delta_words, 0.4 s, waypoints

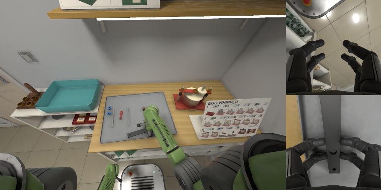R 49 754 284, 0 100 0, -28 0 96, 25, tips 18 -21 130, 18 20 129, -18 20 129, -18 -21 130. L -261 1071 4, -23 97 -11, -45 -21 -87, 40, tips 18 28 147, 18 -28 147, -18 -28 147, -18 28 147. Base. Camera 1617, 0 77 64, 100 0 0

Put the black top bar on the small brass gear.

R up 28 tipaway 0 close 15t500506497i500490496m500489496r500511495 L right 0 close 1i500500500m500500500r500501500 B500500500
